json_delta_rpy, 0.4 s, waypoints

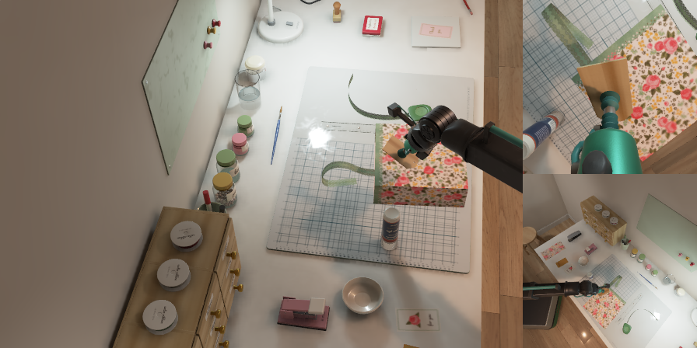R 875 108 158, 46 6 -88, 39 -91 14, 0. Camera 24 951 1502, 57 -30 -76, -55 -83 -8

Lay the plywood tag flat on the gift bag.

{"arm": {"position": {"x": 11.3, "y": -55.1, "z": -30.0}, "rotation": {"roll": -2.7, "pitch": 17.3, "yaw": -4.5}}}
